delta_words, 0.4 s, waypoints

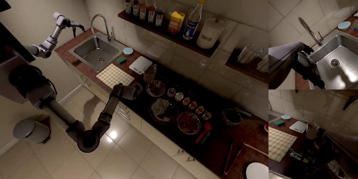R -25 806 487, -24 95 21, 69 1 73, 95, tips 15 -8 124, 26 102 125, 5 102 125, -11 40 66, -27 37 59. L -573 768 1148, 0 100 0, -67 0 -75, 96, tips 15 12 123, 26 -105 124, 5 -106 125, -16 -106 122, -40 -102 103. Base. Camera 1896, -2 85 52, 100 2 0

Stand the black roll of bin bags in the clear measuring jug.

R right 39 down 99 away 12 tipaway 11 cw 2 tipleft 13 open 1t500499500i500500500m500500500r500500500l500500500 L right 0
